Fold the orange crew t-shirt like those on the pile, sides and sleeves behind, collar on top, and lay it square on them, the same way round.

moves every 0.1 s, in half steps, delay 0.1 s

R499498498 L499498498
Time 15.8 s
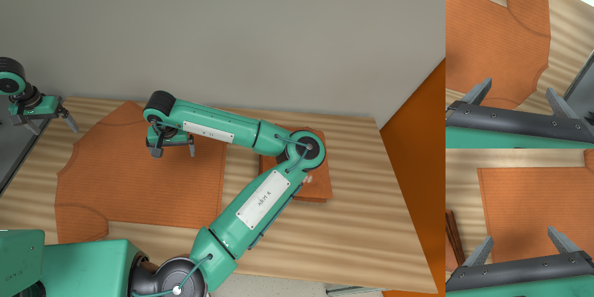C556 R464666354500600499400500492110e552625330 L369653367500600499400500490110e293611316

B495500495
B482502483
B467504468
B456506458
B452506455
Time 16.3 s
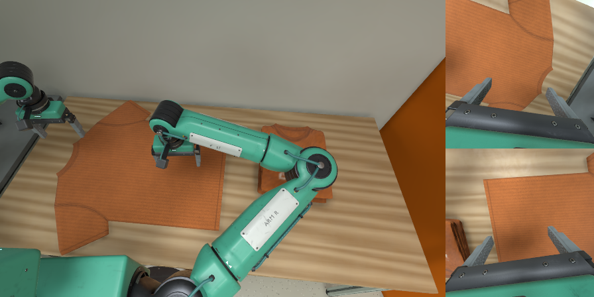C556 R474666337500600499400500500110e559625306 L380653359500600499400500499110e299610314

B457505460
B469503471
B485502485
hold
hold
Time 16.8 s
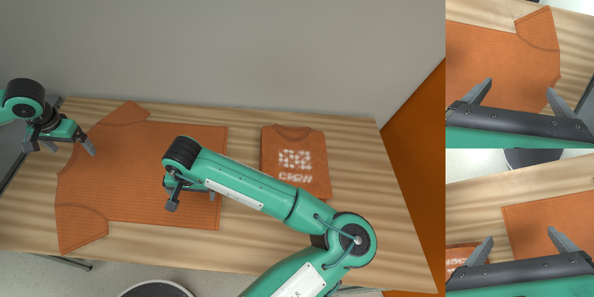C556 R482666319500600499400500509110e564625280 L390653349500600499400500508110e307611312

hold
hold
hold
hold
hold
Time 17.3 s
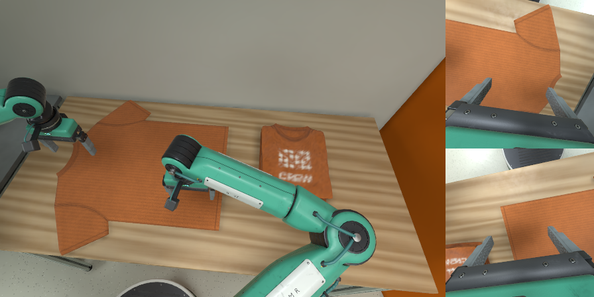C556 R482665318500600499400500509110e564625280 L390653348500600500400500508110e306611312

hold
hold
R501504496500496500460 L497506488500500500460
R503514497500494500460 L493516481500502500460
R507524496500490500460 L488530472498504501460
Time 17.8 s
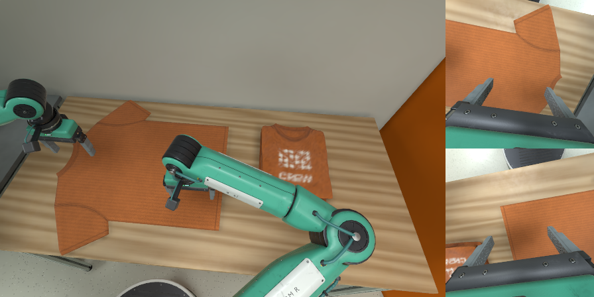C556 R482667319500600499400500507087e565626280 L389655347500600499400500508082e305612311

R509530495500486500463 L485540463498504501468
R509538495500482500500 L483550453498504499500
R511544495502480499500 L479556448498506499500
R512548492502478499500 L478562444498506499500
R513548494500478500500 L478562444496506501500e470526483
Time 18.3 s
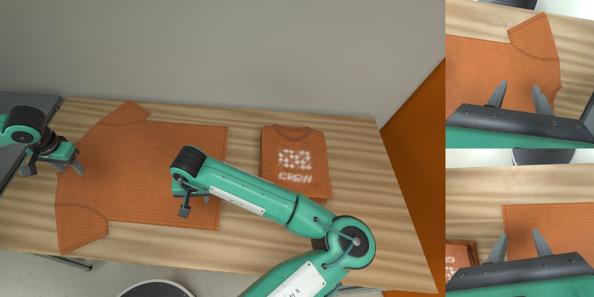C556 R485678318500600499401500490050e567632277 L385669335500600497401500513050e297619307

R515548494500478500500 L478562444496506501500e472524483
R515550494500478500500 L480560443496506499500
R513548494502478499500 L478562444498506499500
R513548494502478499500 L478562444498506499500
R513548494500478500500e509516487 L478562444496508501500
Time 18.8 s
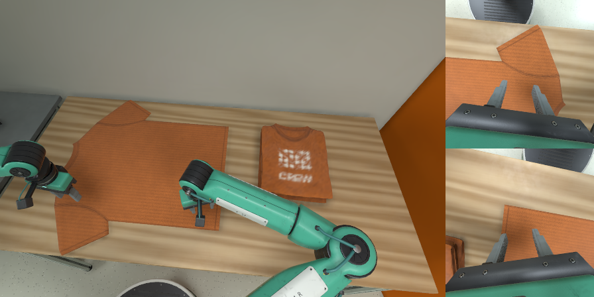C556 R489692317500600500405500469050e570639273 L379686320500600495402501519050e289627302

R513548494500480500500 L478560444496508501500
R513550496500480500500 L478562444498506499500
R513548494500478500500 L480562443498506499500e480528481
R515546494502478499500 L479560446496506501500
R513546494502478499500 L479558446496506501500
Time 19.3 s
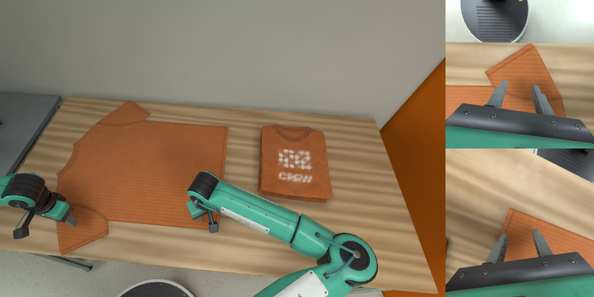C556 R492705316500600500413500451050e572644270 L373703305499600492403501525050e283635297

R511542495500482500500 L482552451498504499500
R509534495500484500500 L484544459498504499500
R509526495500488500500 L487534468498504501500
R505518496502492499500 L494522477
L496510487
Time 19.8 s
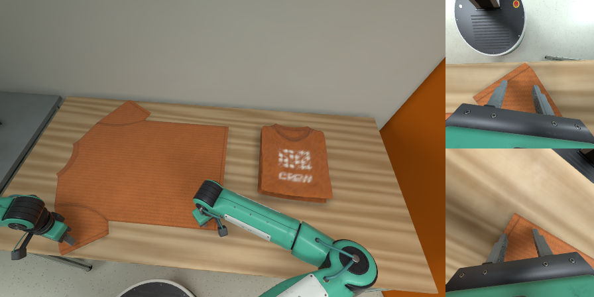C556 R495714315500600500420500440050e573647267 L370714296499599490404502528050e280642293

R501502498
R500498500500500500500
hold
hold
hold
R499498496
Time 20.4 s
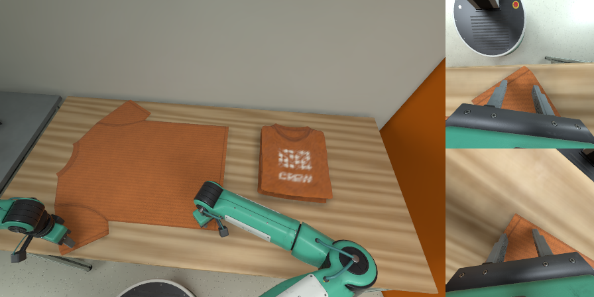C556 R495715315500600500420500439050e573647267 L369715295499599490404502528050e279642293

R501496496
hold
R499498498
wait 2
R499504498 L499504498
R500510500 L499510498
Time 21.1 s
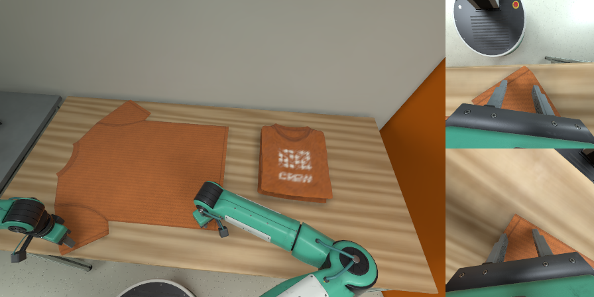C556 R495714315500600500420500439050e573647267 L369715295499599490404502528050e279642293

R500516500 L498516501
R498518501 L496520501500502500500
R498520501 L498522501
R498518501 L498520501
R500516500 L498518501
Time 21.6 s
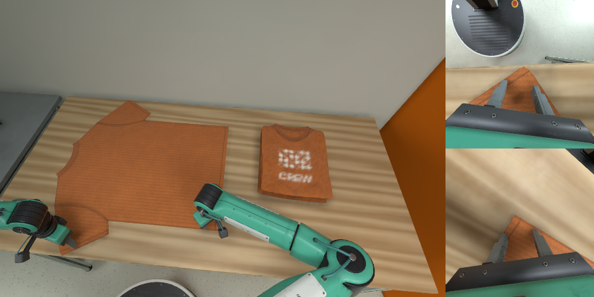C556 R495719315500600500420500440050e573650268 L369720296499599489404502529050e280645293

R499512498 L498514499e501500502
R499506498
hold
hold
R499504498501500502497 L500504500500500500497
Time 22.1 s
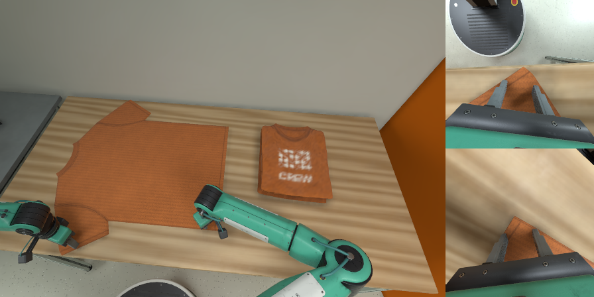C556 R495721316500600500420501440050e573650268 L369722296499599490404502529050e280644293

hold
L499502498499500498497
R499504496498500501497
L501504498498500499497
R499504498498500501497
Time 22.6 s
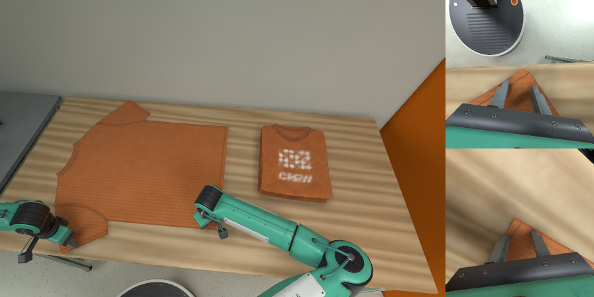C556 R495721316500600501420500440045e573650268 L369722296499600490404502529042e280644293

L501502498500500500497
R501504496500500500497
L501502498499500498497
R499504496498500501497
L499502496499500498497
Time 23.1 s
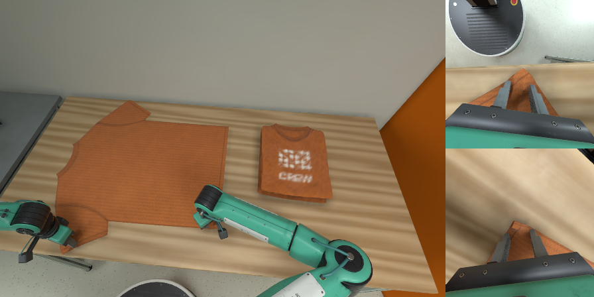C556 R495721316500600501420501440037e573650268 L369722296499599490404502529037e280644293

R501504498501500502497
L501502498498500501497
R499504496498500501497
L501502498499500498497
R499504496498500501497
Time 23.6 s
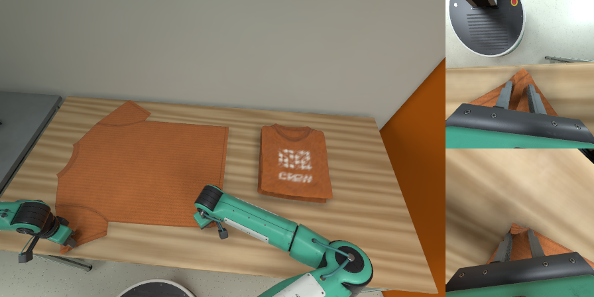C556 R495721316500600500420500440032e573650268 L369722296499599490404502529028e280644293

L499502496500500500497
R501504496500500500497
L501502498500500500497
R501504496498500501497
L499502496498500499497
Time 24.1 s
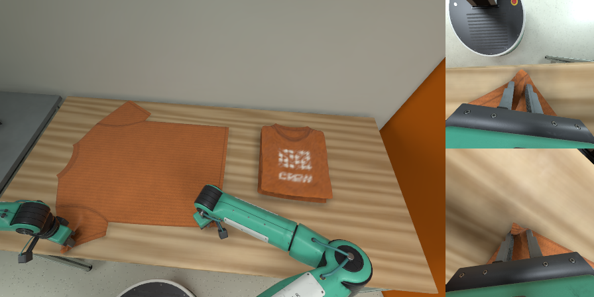C556 R495721316500600501420501439024e573650268 L369722296499600490404502529023e280644293

R499504498500500500497
L501502498500500500497
R499504496498500501497
L499502498500500500497
R501504496501500502497
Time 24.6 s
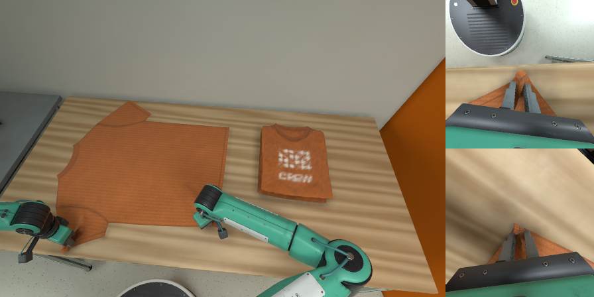C556 R495721316500600500420500439019e573650268 L369722296499600490404502529014e280645293

L499502496500500500497
R501504496498500501497
L501502498498500501497
R499504498500500500497
L499502498500500500497
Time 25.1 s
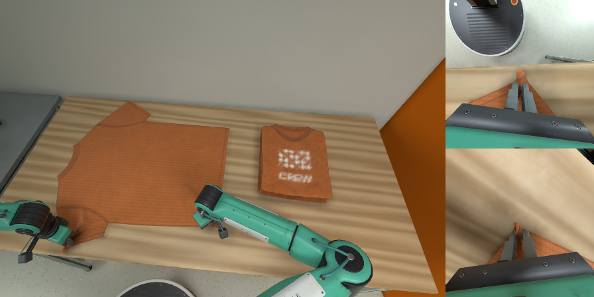C556 R495721316500600500420500439012e573650268 L369722296499599490404502529008e280645293

R499504496498500501497
hold
R501504498500500500497
hold
L499502496498500501507
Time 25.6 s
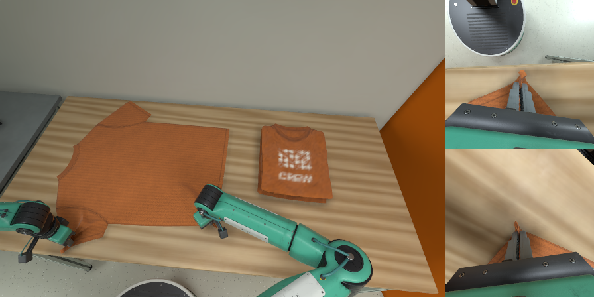C556 R495721316500600501420500439004e573650268 L369722296499600490404502529004e280645293

hold
hold
L499502498500500500500
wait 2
R501502498498500501500 L499498498500500500490
R499500498 L499492498
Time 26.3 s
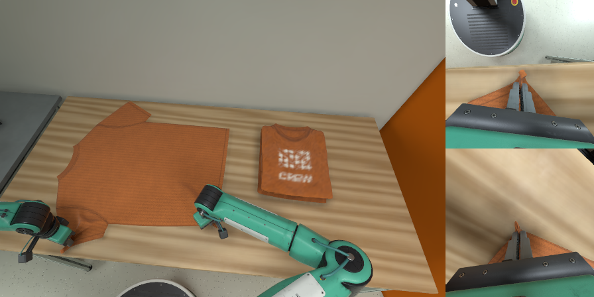C556 R495721316500600500420500439004e573650268 L369722296499599490404502529004e280645293

R499496498 L500484500498498501500
R501492498498502501500 L500478500
R502488499 L501474502
R501484502498502499500 L499472504498500501500
R501482502498502499500 L500468506
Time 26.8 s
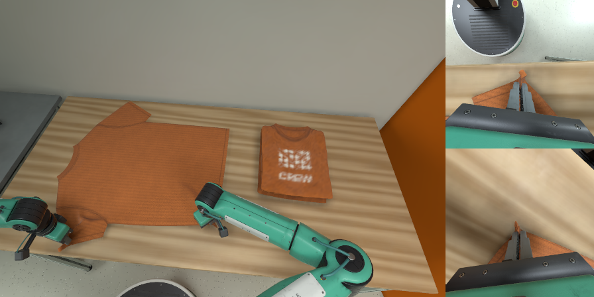C556 R495719316500600498420499440004e573649268 L369716297499599488404502528004e279642293

R501482502498502501500e496486507 L501466510498498501500
R501482504496502501500 L502462514496498501500
R501480504496504501500 L502460516e504478505
R500478506496504499500 L502456520498498501500e505476505
R500478508496504499500 L502456522496498501500e506480507
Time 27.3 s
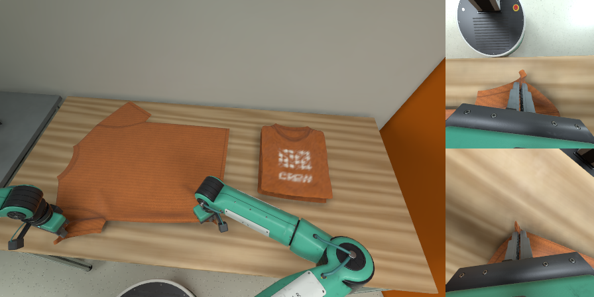C556 R495714317499600495418497443004e572647270 L369706302499599486404503527004e280637293

R500478508 L501458525e506480507
R502480508496502499500 L502460529496498501500e507482509
R500480508496504499500 L502460531496498501500e511482511
R501482510496506499500 L503462532496498501500
R501482512494506500500 L504462536496498501500
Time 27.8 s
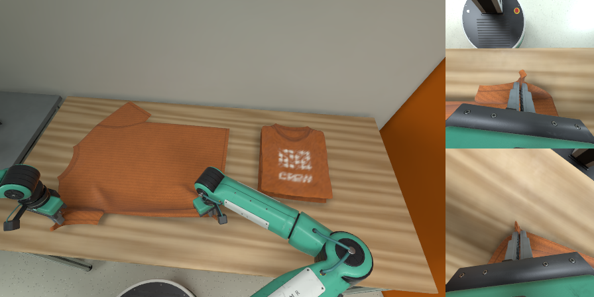C556 R495709320499600491416495446004e571645272 L370695310498598482403503525004e282632295

R502480514494506500500 L503464541496496501500
R500480516494506500500 L503464549496496501500
R500480516494506500500 L505462555496496501500
R501482518496508499500 L506464559496496501500
R503484518496508499500 L506468560496496501500e528484527
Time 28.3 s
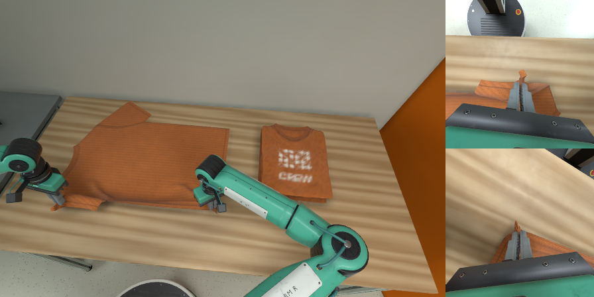C556 R495704325499599485413492451004e569643276 L371686324498597477402503522004e287629300

R503486518494506500500 L505472561496498501500e530482527
R502488520494506500500 L505476561494496502500
R502492520494508500500 L505482561
R501492518496508499500 L506488559496496501500
R501496518495508497500 L503496557496496501500
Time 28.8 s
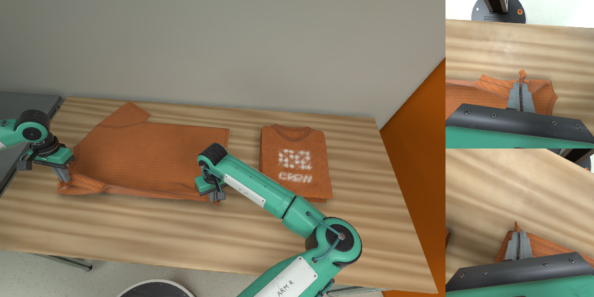C556 R496701331498598480410489458004e566642280 L373680341498596472402503519004e295626307

R503500518493508498500 L504504559496498501500
R503504518493508498500 L505512561497498503500
R502504520493508498500 L506516560497498503500e540504530
R502506520493508498500 L506520560496498501500e545508533
R501506518493508498500 L504524559496496501500e544512531
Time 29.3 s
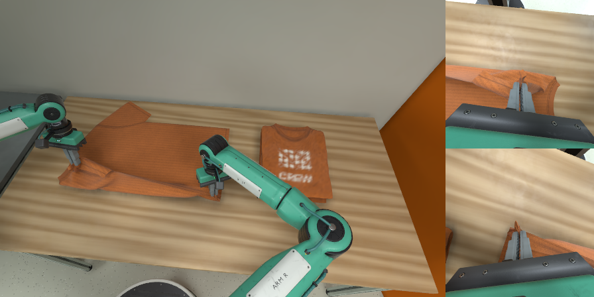C556 R496702337498596473407488465004e562643285 L374684358497595468401503517004e305627315

R503508518493508498500 L503530557496496501500e543516529
R500508516493508498500 L505530555496498501500
R500510515493508498500 L505530546496498501500
R501510512495510497500 L503530541496498501500
R502510508495508497500 L503530534499498502500
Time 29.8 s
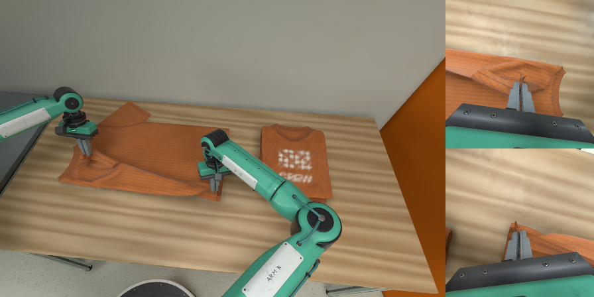C556 R497705342497594467404488474004e559644289 L375692372497593463401503514004e316632322

R501510504493506498500 L502530529499496502500
R501512504493506498500 L501530527498496501500
R499512504496506499500 L501532525496498501500
R499514504496504499500 L502534522497498503500
R501516502495504497500 L502536520
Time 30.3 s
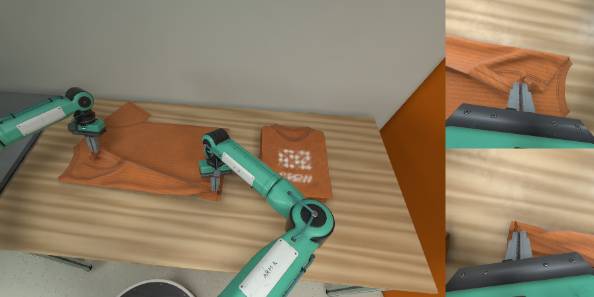C556 R497709343497593462403488479004e556646292 L376701380496591460401501512004e324638326

R501516502495504497500 L501534518498498501500
R499516502498504499500 L500532515498498501500e532520512
R500514500498504499500 L501530510498498501500e530514510
R499514498498504499500 L500528508499498502500
R499512498496502499500 L500526506499498502500
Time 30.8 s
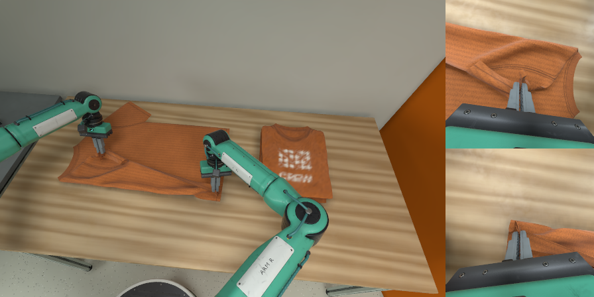C556 R497713344496591459402489484004e554649293 L376711384496590457401501510004e331642329

R500510500498502499500 L499522504
R499510498498502499500 L500518500500498500500
R499508498498502499500 L499514498
R499506498 L499512498500498500500
R499504498500502500500 L499510498
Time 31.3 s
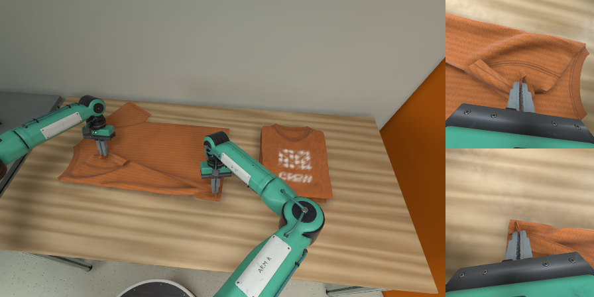C556 R497716344496590457402489485004e553650294 L376716385496590457400500509004e333646329

hold
R501500498 L499500498
hold
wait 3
R499494496499500498500 L498490494498500501500
R498490494498502499500 L497482490
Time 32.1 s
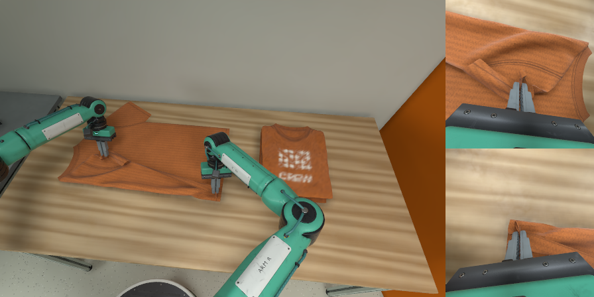C556 R497717344496590457402489486004e553650294 L376717385496590457400500509004e333646329

R500486492e494490508 L498474486498500501500
R499484490498502499500 L497468482
R499480490498502499500 L496460478496500501500
R499480488496504499500 L495458474
R499480488495504497500 L496460472496498499500
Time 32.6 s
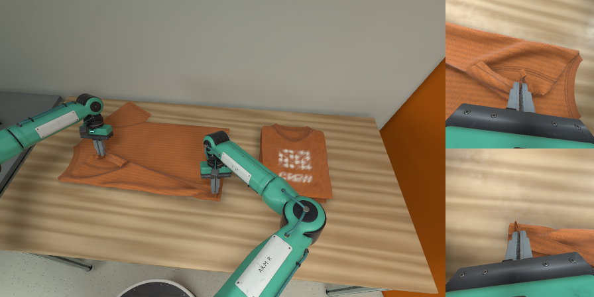C556 R497713342496589455401490488004e554648294 L376708381496589454400500509004e328642328

R499482488495504497500 L496464472496498499500
R499484488496504499500 L494472472494500502500e490484494
R499488488496504499500 L496480472494500502500
R499494488495504497500 L496488472494500500500
R499498488493504498500 L494494472494500500500
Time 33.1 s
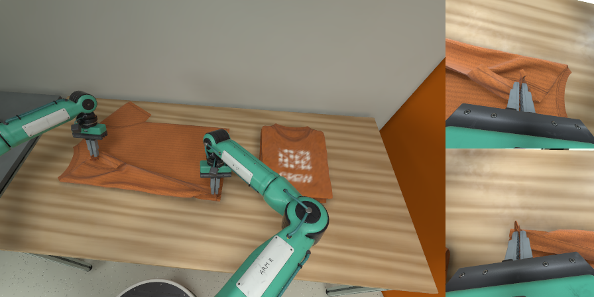C556 R497709340496587451401491492004e555647293 L375701374496587451400500509004e323638326

R499500488493504498500 L494500471494500502500
R499502488493504498500 L495504468494500502500
R499502488493506496500 L496508470492500500500
R499504488493506496500 L495510474492500500500
R500504492493504498500 L497512482492500500500
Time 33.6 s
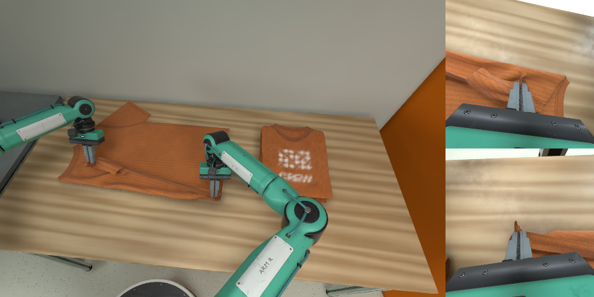C556 R496710337496584445400493498004e554648294 L374703366495584445400500509004e319640324

R500506494491504498500 L499514490494498500500
R501508498491504498500 L498518494494498500500
R499510498493502498500 L499524498492500502500
R498510501493502498500 L500528500492500502500
R499512502494502500500 L501530504494500502500
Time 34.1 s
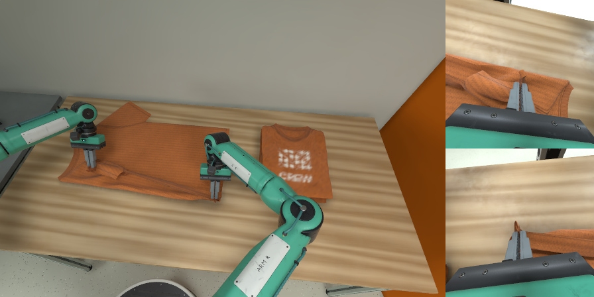C556 R496712336495580440400495501004e552650296 L374708365495579439400500508004e322644325

R501512504496502499500 L498528507496500499500e525516510
R501510502496502499500 L499526504496500499500
R501506502 L499518504498500501500
R500504500498500499500 L499514504
R500502500
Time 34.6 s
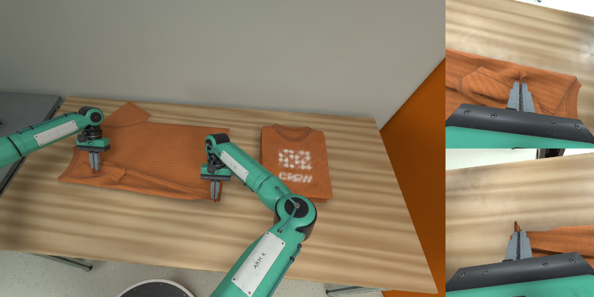C556 R497715338494577436400495503004e550652297 L374715367495577436400500509004e326648327

L499502498500500500500
hold
L499498498
L499496498
R499496498 L499490498
R499492498502500499500 L499482498
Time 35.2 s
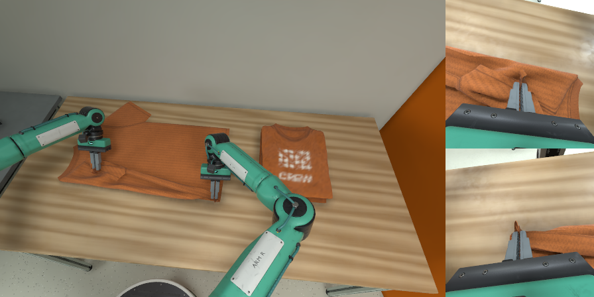C556 R497716338495577436400495503004e549652297 L374715367495577436400500509004e326648327

R499486498 L499472496
R499484498502500501500 L499462496502500499500
R499482498502498501500 L498454494504500501500e496466501
R499478498504498501500e497498505 L500448492e496450499
R500476500504498501500e500486500 L499442488504498499500e490454494
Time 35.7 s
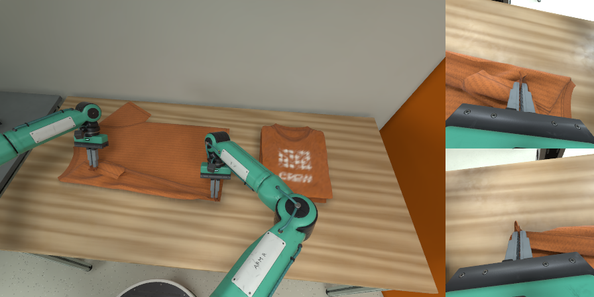C556 R496712338495578437400495502004e551650297 L374707366494578438400500509004e324640326

R502478499504498501500 L498438486504498499500e486466494
R499476498504498501500 L500438484504500499500e487460491
R499476498504498501500 L499440482504500501500e492450492
R499478498504498501500 L500440479504500501500e491452490
R499480498504498501500 L500442477504500499500e486462487
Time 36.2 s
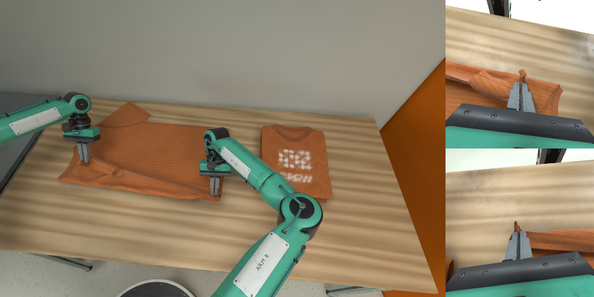C556 R497706338495580441400494500004e552646295 L374691363495581441400500509004e319627323

R499480496507496502500 L497440474504500499500
R500478492507496502500 L497436468506500500500
R498480486507496502500 L498440461506500500500
R499484482507494504500 L498450457506500498500
R499490482505494505500 L497468453504498499500
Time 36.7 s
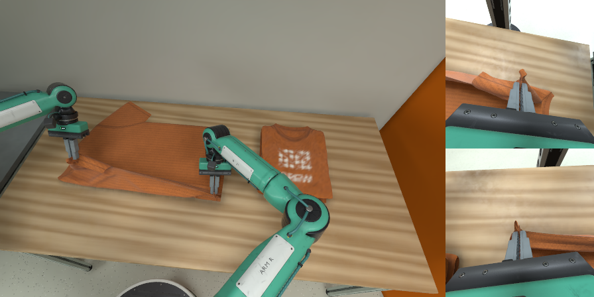C556 R496701336495584445400492496004e556644292 L373675355495584445400500509004e310619317

R498498480505494503500 L497486451504498501500
R499506473505494503500 L494502448504500501500e471492479
R497510468503494503500 L495512445
R498514463503496503500 L496518441502500499500
R497518466503496503500 L494520441
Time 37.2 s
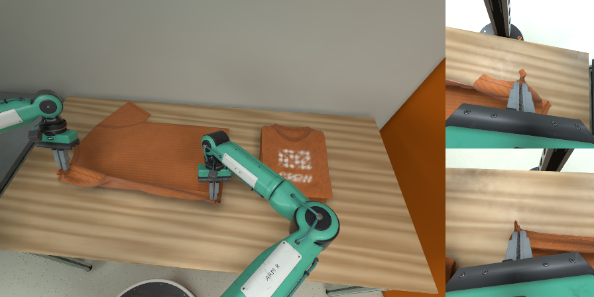C556 R496703330496586449401489490004e560645288 L373674341495586449400500509004e302618311

R497520468502494501500 L495524445502500499500
R498520469502496501500 L497526451
R499522473501496502500 L496528455
R500522477 L496530462e485508490
R499518482501498502500 L496530470
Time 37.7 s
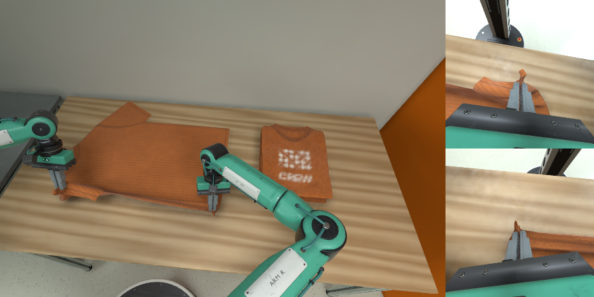C556 R495709322496587450402487485004e563648284 L371682328495586450400500509004e295621307

R498516484501498502500 L497524476
R499514488 L499518482
R500510492500498500500 L499514488
L500508492
hold
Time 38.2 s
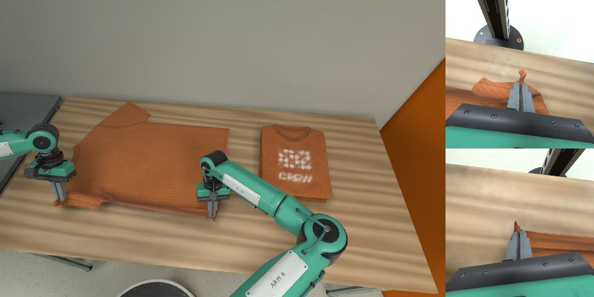C556 R495713319496587450402486484004e563649283 L371688323495586450400500509004e294623306

R499498498 L499498498
hold
hold
hold
hold
hold
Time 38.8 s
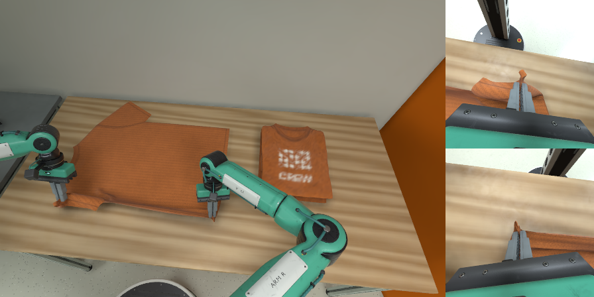C556 R495713319496587450402486484004e563649283 L371688323495586450400500509004e294623306

hold
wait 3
R501496502498500501500 L499498504
R501494504 L499496513
R500494508498502499500 L502496522498498501500
R501492512495504497500 L502494529496498501500
